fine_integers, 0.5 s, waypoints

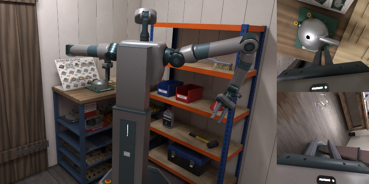R 16 -529 899, -64 30 -71, -31 74 60, 42. L 417 493 951, 0 0 -100, 100 2 0, 12. Base. Camera -1478 -582 1470, 89 36 -28, 38 -92 4
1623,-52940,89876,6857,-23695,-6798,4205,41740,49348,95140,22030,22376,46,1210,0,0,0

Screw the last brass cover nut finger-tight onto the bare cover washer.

1638,-52969,89853,6851,-23677,-6810,4257,41731,49384,95061,30797,6113,12,11,1,-4,2
